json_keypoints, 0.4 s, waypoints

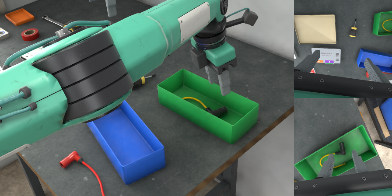R 819 -121 104, 17 -3 -98, -12 -99 1, 44. L 680 173 247, 0 0 -100, 0 -100 0, 110. Camera 367 -679 627, 34 72 -61, 86 -50 -10
{"right": {"points": [798.5, -118.1, 222.0, 823.3, -89.7, 103.7, 815.7, -152.9, 104.1]}, "left": {"points": [680.0, 173.4, 366.7, 679.7, 108.5, 246.7, 679.7, 238.5, 246.8]}}

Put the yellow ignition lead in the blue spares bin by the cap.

{"right": {"points": [804.7, -114.3, 139.8, 829.5, -85.9, 21.5, 821.9, -149.1, 21.9]}, "left": {"points": [680.0, 173.5, 366.6, 679.8, 108.6, 246.6, 679.8, 238.6, 246.7]}}
